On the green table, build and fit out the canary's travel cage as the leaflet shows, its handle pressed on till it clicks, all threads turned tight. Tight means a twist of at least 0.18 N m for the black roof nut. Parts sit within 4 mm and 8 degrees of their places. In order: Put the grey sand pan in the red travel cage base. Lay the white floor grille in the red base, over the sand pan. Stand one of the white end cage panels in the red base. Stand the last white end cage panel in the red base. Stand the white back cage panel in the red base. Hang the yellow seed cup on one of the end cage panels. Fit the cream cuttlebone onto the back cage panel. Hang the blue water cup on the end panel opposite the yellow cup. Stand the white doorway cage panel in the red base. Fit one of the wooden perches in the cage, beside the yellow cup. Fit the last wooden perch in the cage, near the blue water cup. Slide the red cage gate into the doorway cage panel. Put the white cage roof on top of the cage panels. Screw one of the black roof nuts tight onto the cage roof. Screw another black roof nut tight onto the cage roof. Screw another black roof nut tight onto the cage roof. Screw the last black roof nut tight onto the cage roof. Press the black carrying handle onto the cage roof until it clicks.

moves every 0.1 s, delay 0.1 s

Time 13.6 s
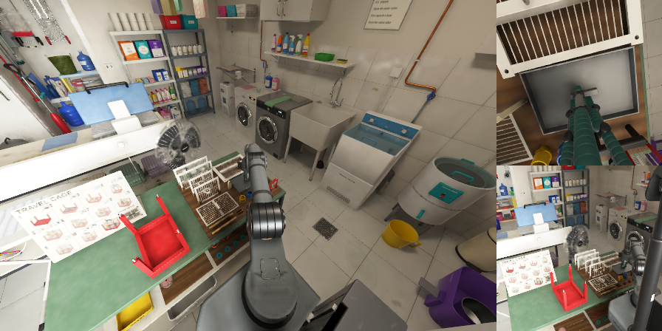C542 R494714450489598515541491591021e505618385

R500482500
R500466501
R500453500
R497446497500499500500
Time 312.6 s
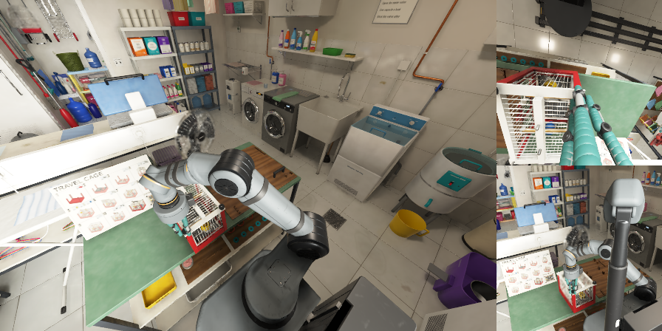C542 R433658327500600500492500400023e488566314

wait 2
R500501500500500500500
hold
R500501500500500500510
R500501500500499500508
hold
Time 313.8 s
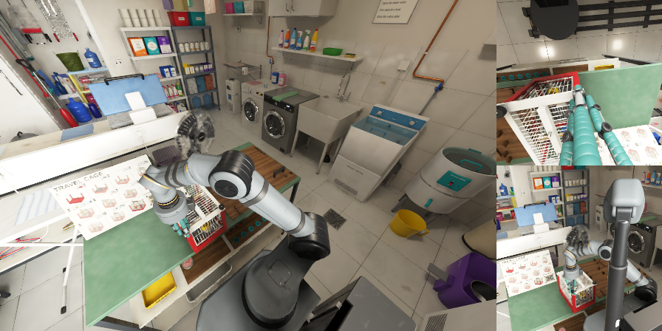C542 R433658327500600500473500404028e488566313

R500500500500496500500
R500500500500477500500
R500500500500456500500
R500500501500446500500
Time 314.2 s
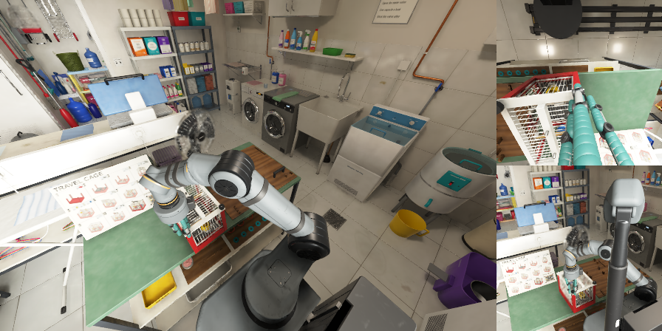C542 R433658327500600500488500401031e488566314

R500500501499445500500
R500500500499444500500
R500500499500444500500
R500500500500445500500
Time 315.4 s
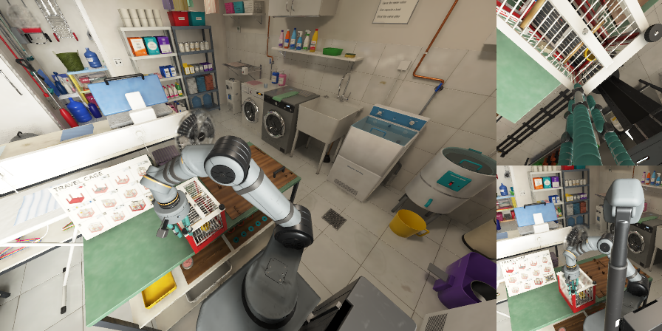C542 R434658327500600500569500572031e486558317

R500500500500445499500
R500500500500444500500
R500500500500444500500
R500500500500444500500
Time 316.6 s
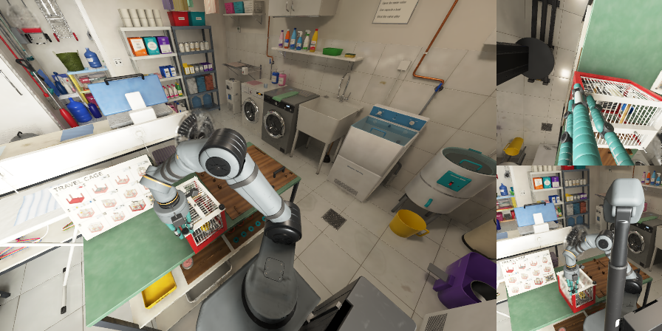C542 R434658327500600500402500483031e483555318

R501500500500449500500e499501500
R500500500500468500500
R500500500500489500500
hold
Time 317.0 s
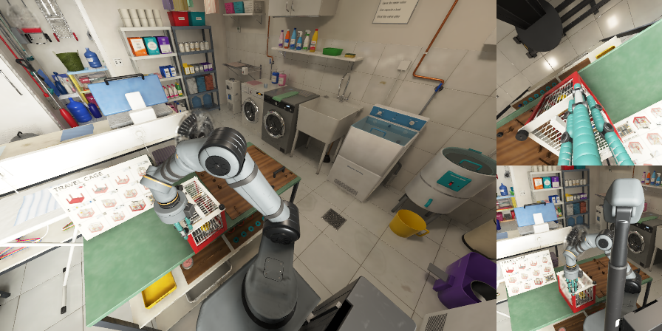C542 R433658327500600500435500424031e483554318

hold
R500500500500500500469
hold
hold
hold
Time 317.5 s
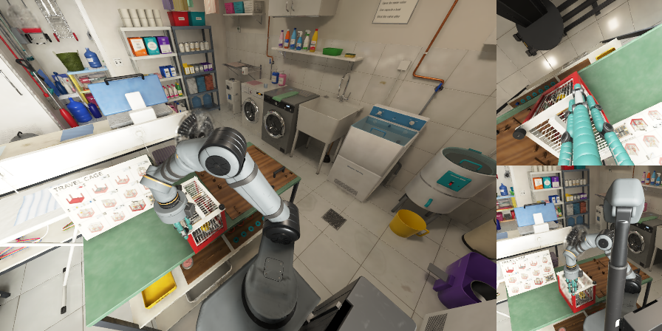C542 R433658327500600500437500423027e483554318

hold
hold
hold
hold
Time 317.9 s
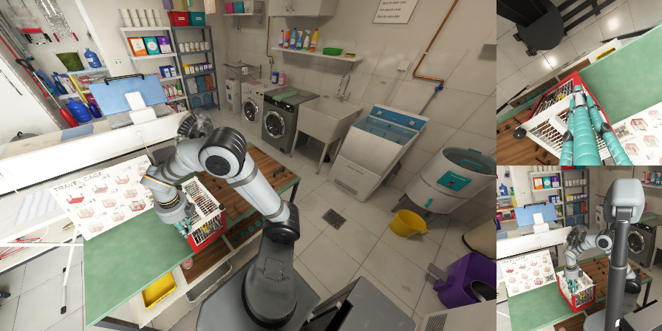C542 R434658327500600500437500423023e483554318

R500500500500504500500
R500500500500523500500
R500500500500544500500
R499500500500554500500
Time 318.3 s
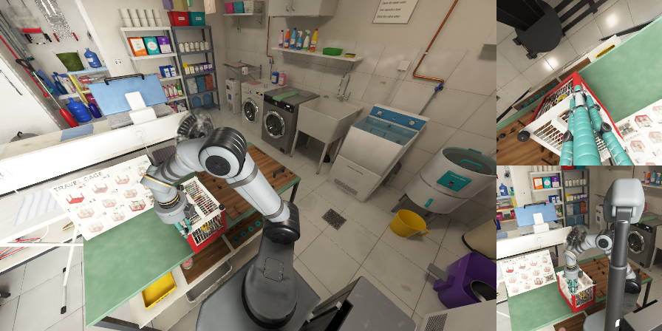C542 R434658327500600500426500433023e484554318

R499500500500556500500
R499500500500555500500e501505499
R499500500500555499500
R500500500500556500500
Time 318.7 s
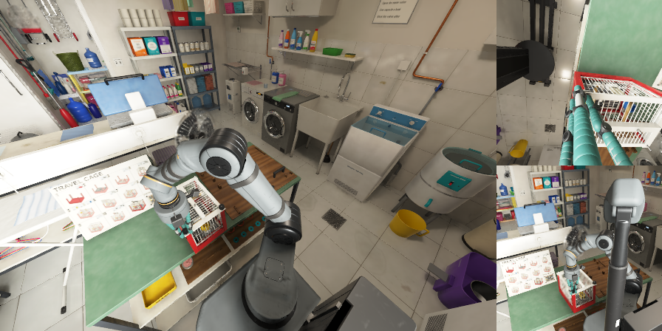C542 R434658327500600500400500508023e484555318

R500500500500556500500
R500500500500556499500
R500500500500556500500e500505499
R500500500500555500500
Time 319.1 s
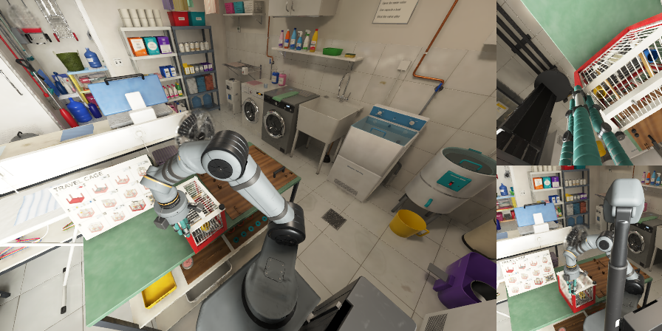C542 R434658327500600500440500580023e484556318

R500500500500555500500
R500500501500556500500
R500500501500556500500e503506498
R500500500500556500500
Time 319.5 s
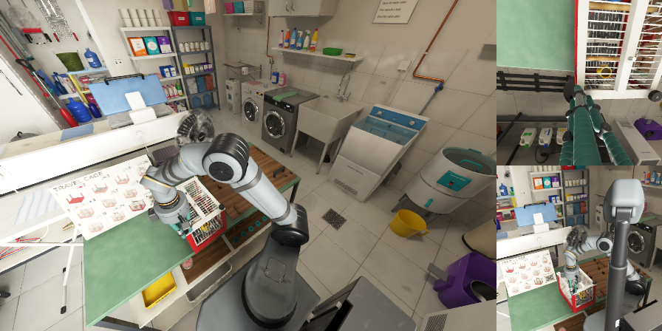C542 R434658327500600500519500598023e485557317

R500500500500556500500
R500499500500555500500
R500499500500555500500
R501499500500556500500
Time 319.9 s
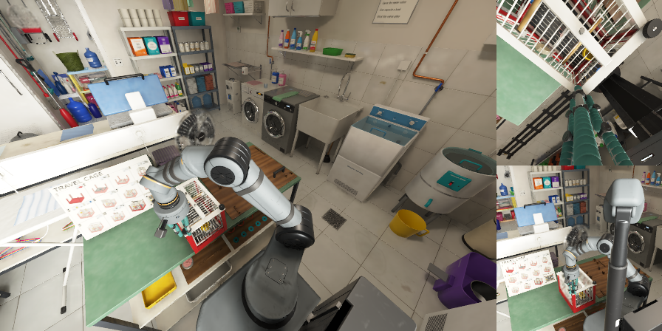C542 R433658327500600500585500552023e486560316

R501499500500556500500
R501499500500556500500e503507497
R501499500500555500500
R500499500500555500500
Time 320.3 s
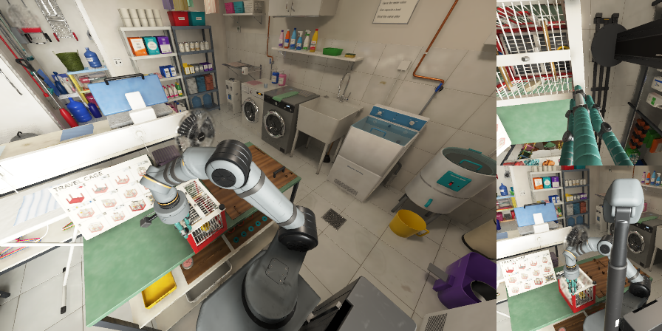C542 R434658327500600500596500471023e487561315

R500499499500556500500
R500499499500556500500
R500499499500556500500
R500499499500555500500e503507496
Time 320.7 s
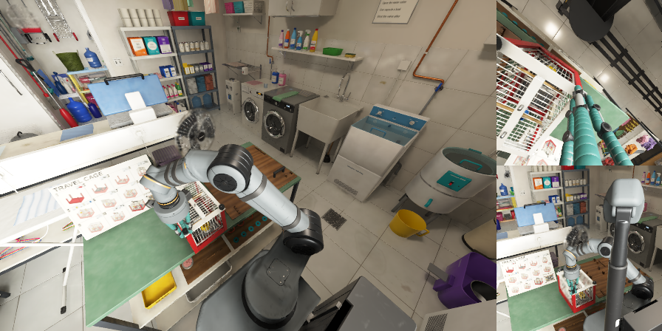C542 R433658327500600500543500409023e487563315

R500499499500551500500
R500499499500532500500
R500499499500512500500
hold
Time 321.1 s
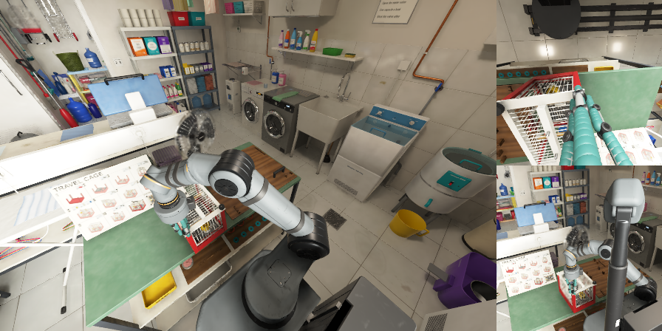C542 R434659327500600500475500403023e488566314

hold
R500499499500499500510
R500499499500500500508
R500499499500500500500
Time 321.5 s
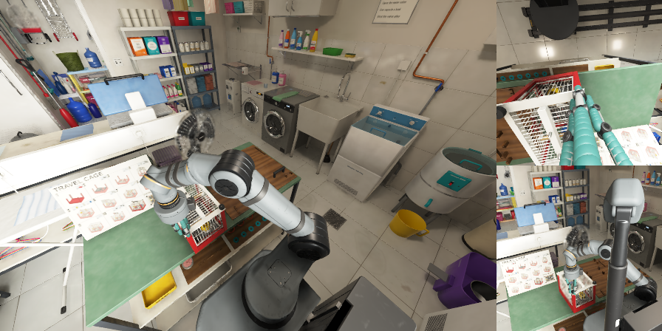C542 R434659327500600500473500404024e488566313

hold
R500501501500496500500
R500501501500477500500
R500500500500456500500
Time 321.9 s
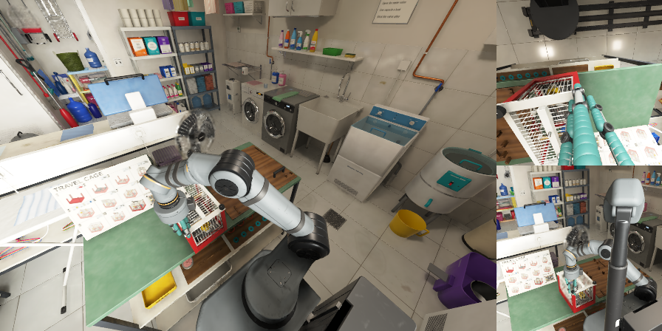C542 R434658327500600500475500403031e488566313

R500500500500446500500
R500500500500444500500
R500500500500444500500
R500499500500444500500e499498501
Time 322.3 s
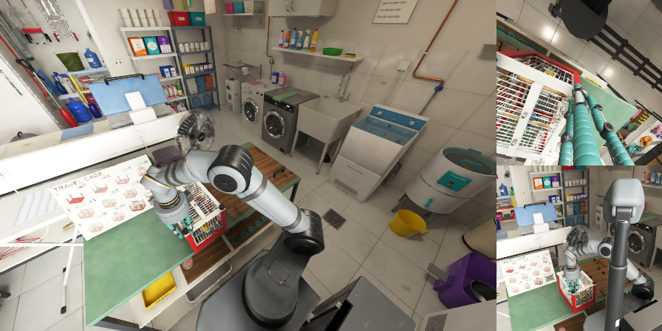C542 R434659327500600500547500412031e487563315

R500500500500445500500
R501500500500445500500
R500500501500444500500
R499500501500444500500
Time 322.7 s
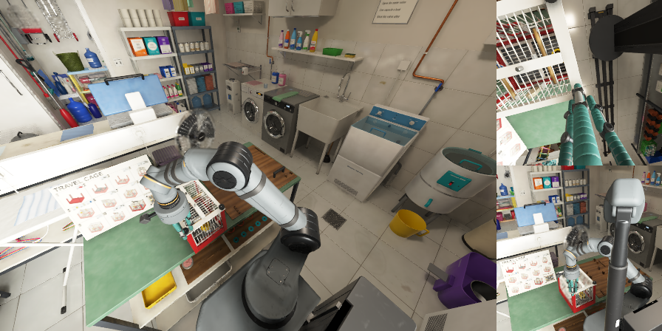C542 R434658327500600500597500476031e487561316

R500500500500444500500
R500500499500445500500
R500500500500445499500e498499501
R500500500500444499500
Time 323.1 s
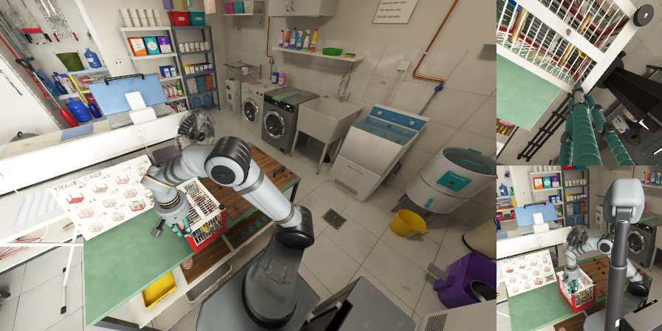C542 R433658327499600500583501556031e486559317

R500500500500444500500
R500500500500445500500
R501500500500445500500
R500500500500444500500
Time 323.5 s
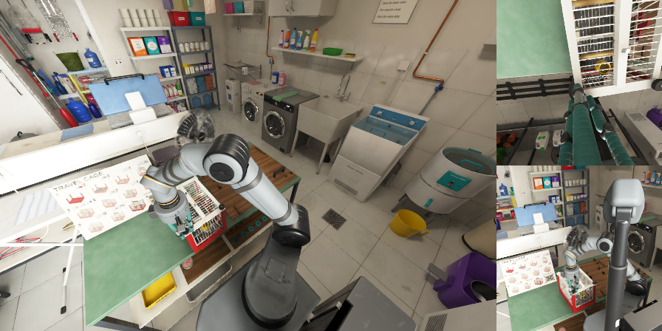C542 R434658327500600500514500599031e485558317

R500500500500444499500
R500500500500444499500e499500500
R499500500500445500500
R500500500500445500500
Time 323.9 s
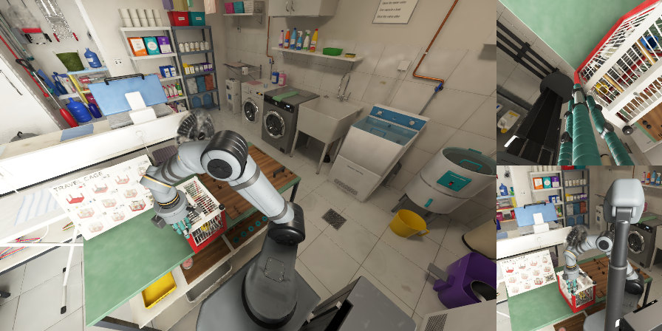C542 R434658327500600500436500576031e485556317

R500500500500444500500
R500500500500444500500
R500500500500445500500
R500500500500445500500
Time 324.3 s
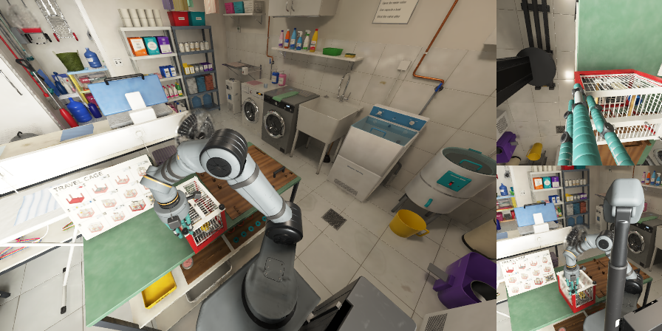C542 R434658327500600500400500503031e484555318

R500500500500444500500
R500500500500448500500e499501500
R500500500500468500500
R501500500501488500500
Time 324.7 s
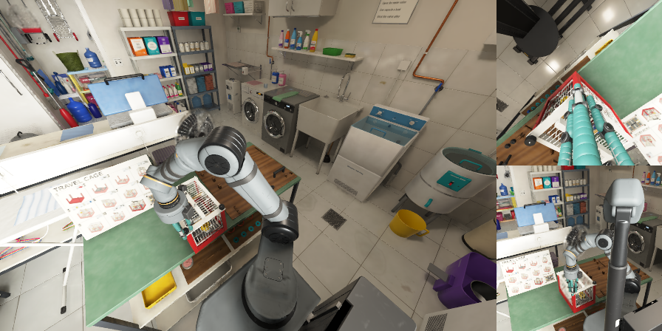C542 R433658327500600499429499430031e484554318

hold
hold
R500500500500501500469
hold
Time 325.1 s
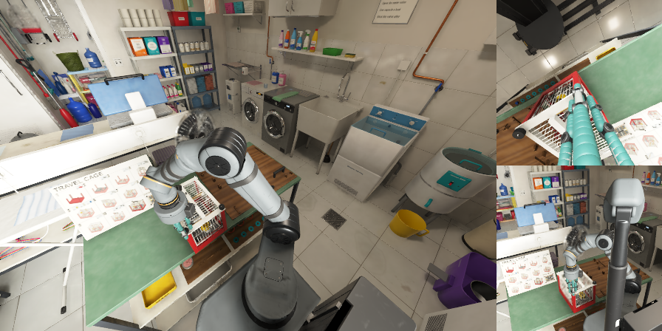C542 R434659327500600500437500422031e483554318

hold
hold
hold
hold
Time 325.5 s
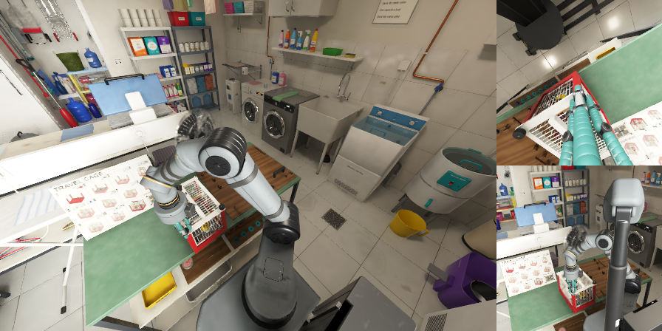C542 R433658327500600500437500423024e484554318

R500500500500504500500
R500500500500523500500
R500500500500544500500
R500500500499554500500
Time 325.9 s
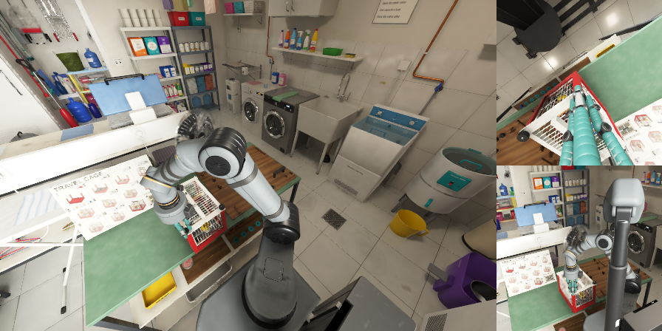C542 R433659327500600500426500433023e483554318

R501500500500555500500
R501500500500555500500
R500499500500556500500e502505499
R500499500500556500500
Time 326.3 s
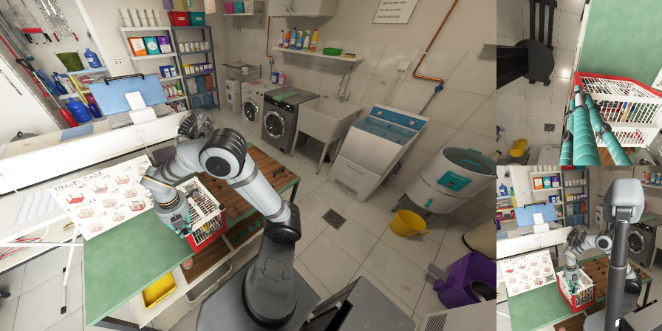C542 R434659327500600500400500508023e484555318

R500499500500556500500
R500499500500555500500
R500499500500555500500
R500499500500556500500e504505498
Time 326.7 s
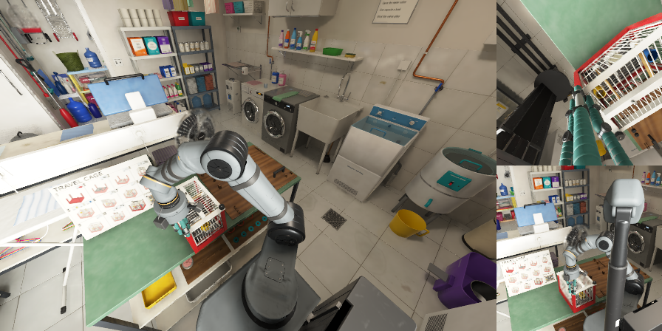C542 R434658327500600500439500579023e484556318

R500499500500556500500
R500499499500556500500
R500499500500556500500
R500499500500555500500
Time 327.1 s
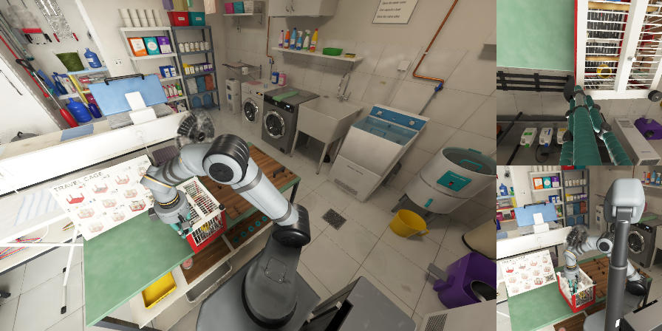C542 R434659327500600500519500598023e485558317

R500499500500555500500
R500499500500556500500
R499499500500556500500e501506498
R499499500500556500500
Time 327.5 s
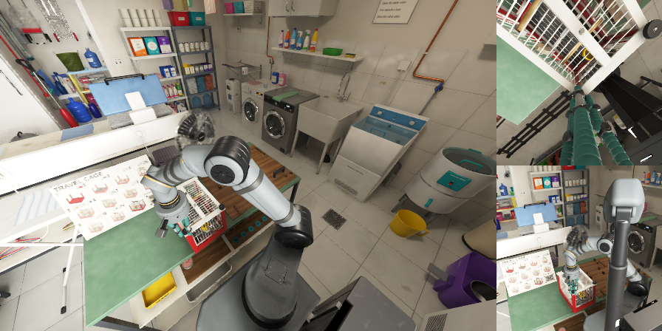C542 R434659327500600500585500552023e486559317

R499499500500556500500
R500499500500556500500
R500499500500555500500
R500499500500555499500e502507497
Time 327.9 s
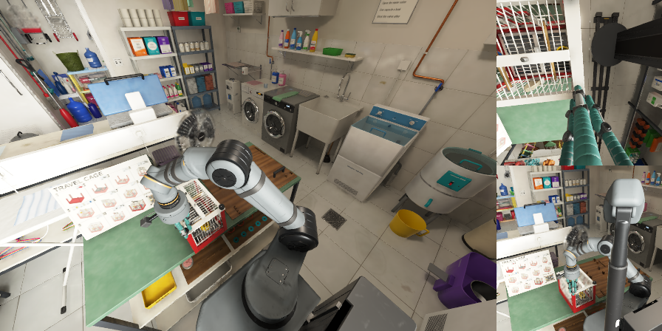C542 R434659327500600500596500471023e487561316

R500499500500556499500
R500499500500556500500
R500499500500556500500
R500499500500555500500
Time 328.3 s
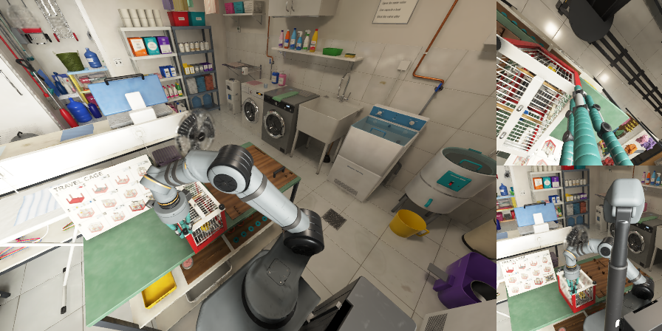C542 R434659327500600500542500409023e487564315

R500499500500552500500
R500499500500533500500
hold
hold
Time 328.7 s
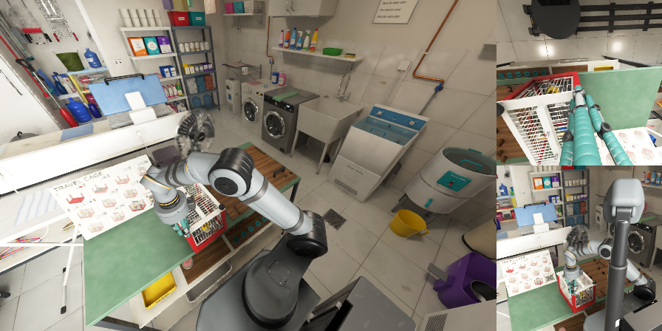C542 R433659327500600500475500403023e488565314

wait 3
R501498500
hold
hold
R501498500500500500510
R501498500500500500508
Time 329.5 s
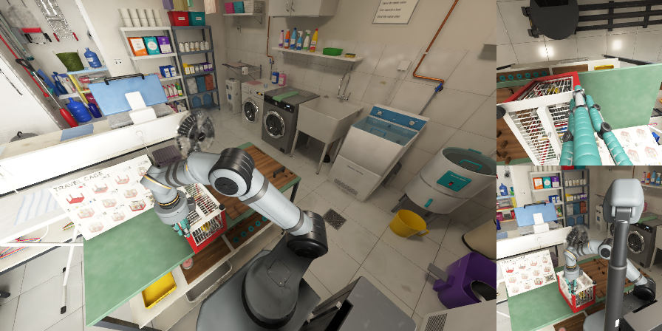C542 R434659327500600500474500403023e488565314

hold
hold
R500500500500488499500e499504499
R500500500500466499500
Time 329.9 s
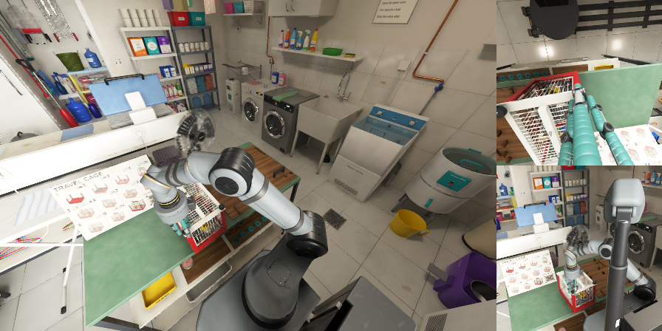C542 R434658327500600500474500403031e488565314

R500500500500450500500
R500500500500445500500
R500500500500444500500
R500500500500444500500
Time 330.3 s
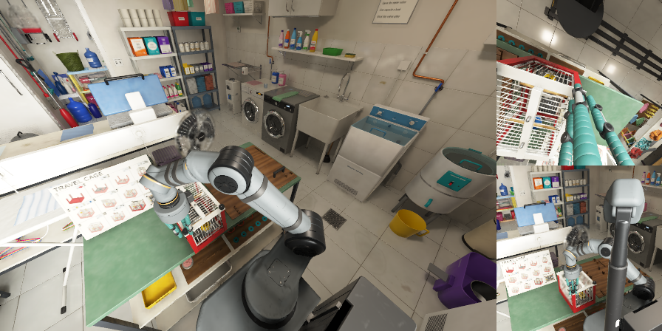C542 R434658327500600500537500407031e487563314

R500500500500444500500
R500500500499444500500
R500500500499445500500e499498502
R500500500500445500500
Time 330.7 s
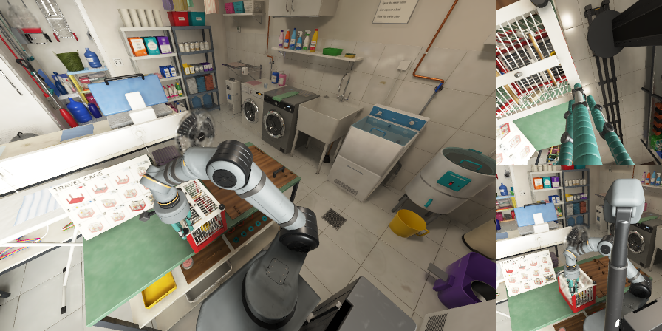C542 R434658327500600500594500466031e487561316

R500500500500444500500
R500500500500444500500
R499500501500444500500
R500500500500445500500
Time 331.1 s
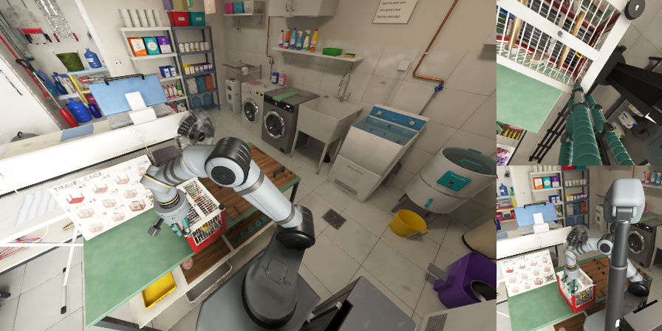C542 R434658327500600500588500547031e486559316

R500500500500445500500e499498501
R501500500500445500500
R500500500500444500500
R500500500500444500500
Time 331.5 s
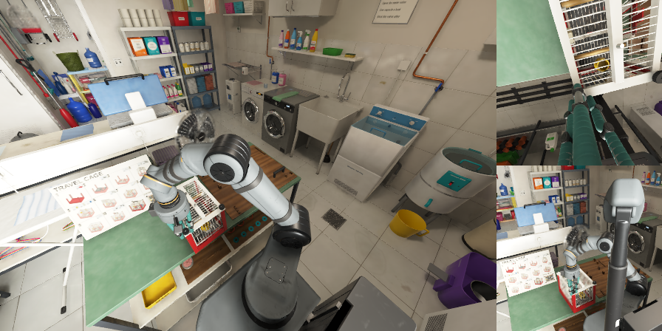C542 R434658327500600500525500597031e486558317

R500500500500444499500
R500500500500445499500
R500500500500445500500e499500500
R500500500500444500500
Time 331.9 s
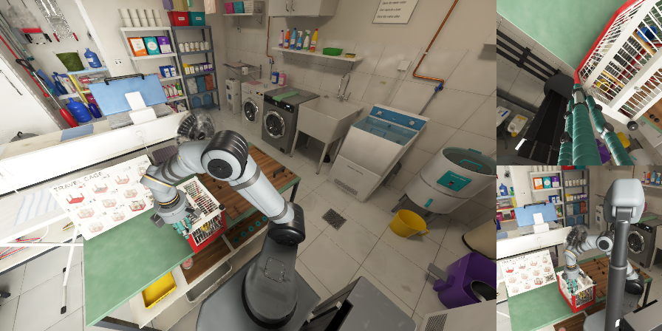C542 R434658327500600500444500583031e484556318

R501500500500444500500
R499500500500445500500
R499500500500445500500
R500500500500444500500
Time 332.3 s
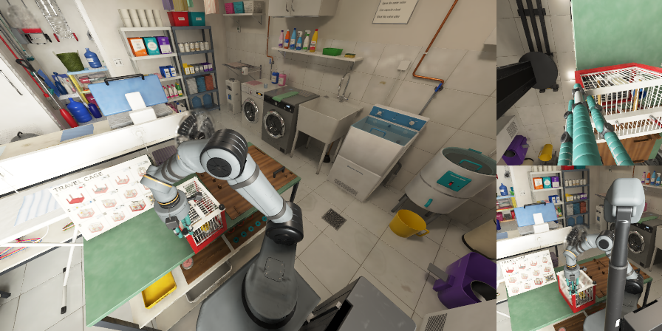C542 R434658327500600500401500514031e484555318

R500500500500444500500
R501500500500444500500e502502499
R500500500500457500500
R501500500500479500500
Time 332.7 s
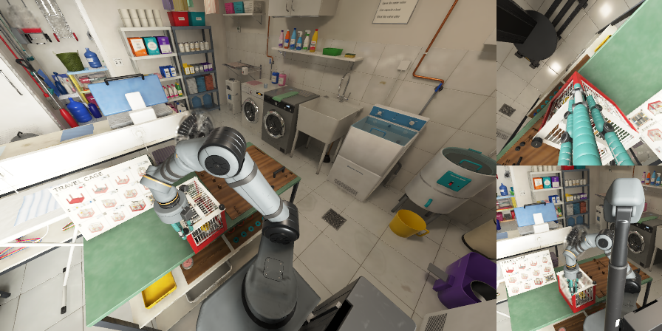C542 R434658327500600500424500435031e484555318

hold
R499500500
hold
hold
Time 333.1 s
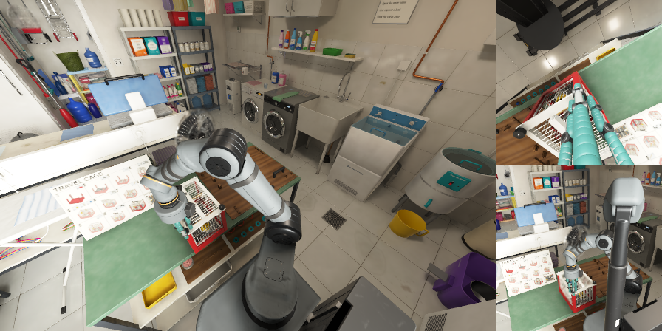C542 R434659327500600500437500422031e484555318

R500500500500500500469
hold
hold
hold
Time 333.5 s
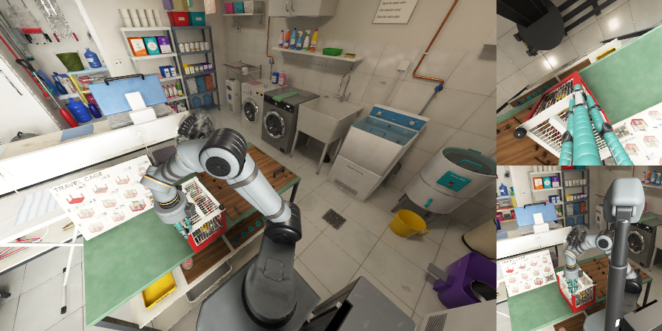C542 R434659327500600500437500422025e484555318

hold
hold
R500500500500504500500
R500500500500524500500
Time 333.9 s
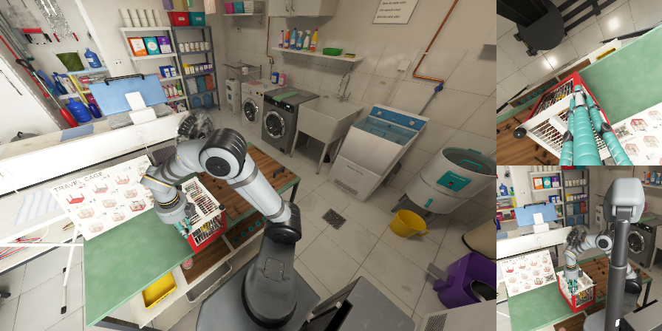C542 R434659327500600500437500422023e483555318

R500500500500544500500
R500500500501554500500
R500500500501556500500
R500500500500555500500
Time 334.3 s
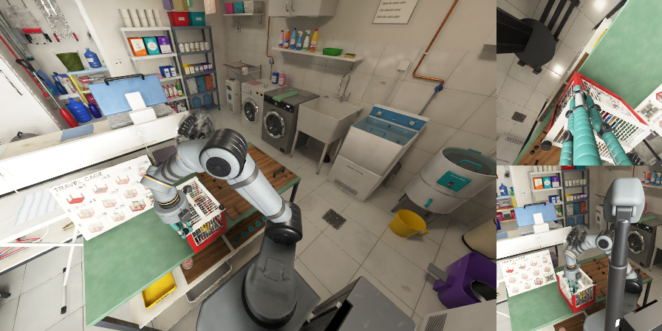C542 R434659327500600500406500467023e484555318

R500500500500556500500
R500499500500556500500
R500499500500556500500
R500499501500556499500e503505499
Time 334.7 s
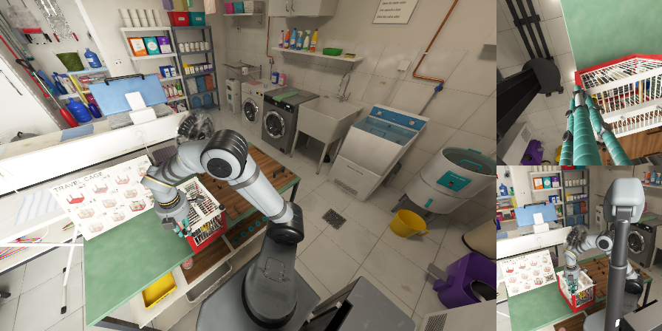C542 R434659327500600500412500548023e484556318

R500499501500556499500
R500499501500555500500
R500499501500555500500
R500499501500556500500
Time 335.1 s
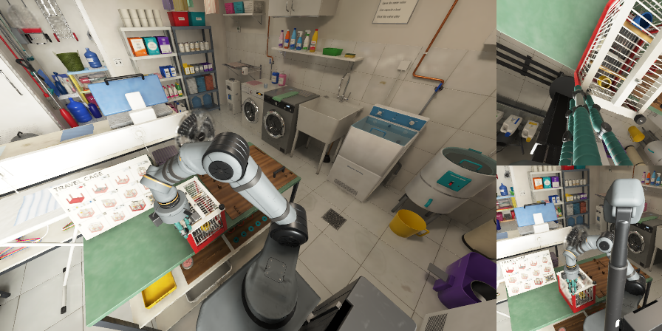C542 R434658327500600500477500597023e485557317

R501499501500556500500
R501499501500556500500e503505498
R501499500500556499500
R501499500500556500500
